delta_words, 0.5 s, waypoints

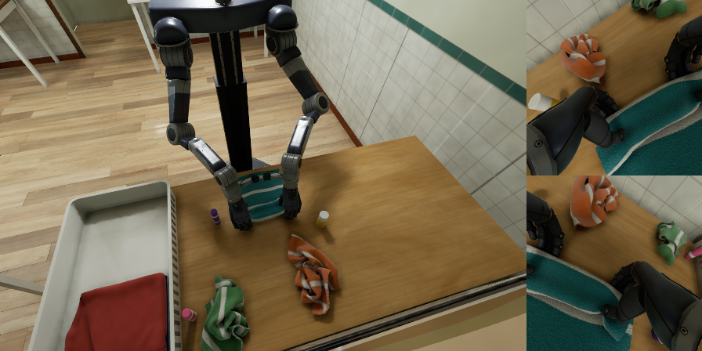R -75 912 448, 13 97 19, 26 16 -95, 40, tips 15 19 125, 21 74 125, 4 74 125, -12 74 122, -28 76 109. L 74 913 488, -21 97 11, -26 -16 95, 40, tips 15 -19 124, 21 -74 125, 4 -74 125, -12 -74 122, -28 -76 109. Base. Camera 1733, -1 80 59, 100 1 0

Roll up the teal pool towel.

R right 2 down 2 near 6 tipaway 0 close 18t500509500i500490500m500490500r500489500l500489500 L right 2 down 3 near 7 tipaway 0 close 24t500495500i500509500m500508500r500512500l500510500 B501500500
